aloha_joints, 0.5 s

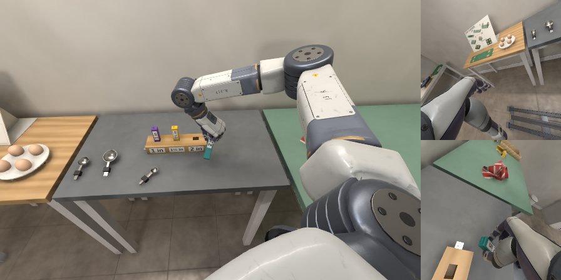R joints 98 49 -114 93 -88 101 2, 508 -354 95, 15 5 -99, -74 -65 -14, 9, tips 15 28 124, 16 62 125, 7 44 63, -10 41 56, -22 41 51. L joints -30 60 70 121 81 -95 3, 342 516 256, 0 0 -100, -100 0 0, 96, tips 15 12 123, 21 -106 124, 4 -106 125, -13 -107 122, -28 -104 102. Torso joints 692. Base. Head -37 45. Camera 115 -49 586, 56 -43 -71, -60 -80 0
[-0.531, 1.051, 1.220, 2.120, 1.405, -1.667, 0.055, 1.00, 0.015, 0.012, 0.123, 0.021, -0.106, 0.124, 0.004, -0.106, 0.125, -0.013, -0.107, 0.122, -0.028, -0.104, 0.102, 1.715, 0.859, -1.991, 1.616, -1.541, 1.759, 0.031, 0.10, 0.015, 0.028, 0.124, 0.016, 0.062, 0.125, 0.007, 0.044, 0.063, -0.010, 0.041, 0.056, -0.022, 0.041, 0.051, 0.692, 0.000, 0.000, 0.000, -0.649, 0.784]

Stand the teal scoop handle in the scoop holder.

[-0.532, 1.050, 1.220, 2.120, 1.405, -1.666, 0.055, 1.00, 0.015, 0.012, 0.123, 0.021, -0.106, 0.124, 0.004, -0.106, 0.125, -0.013, -0.107, 0.122, -0.028, -0.104, 0.102, 1.775, 0.822, -2.018, 1.742, -1.797, 1.728, 0.287, 0.00, 0.017, 0.045, 0.119, 0.018, 0.047, 0.120, 0.006, 0.044, 0.063, -0.011, 0.043, 0.055, -0.022, 0.042, 0.051, 0.692, 0.000, 0.000, 0.000, -0.649, 0.784]
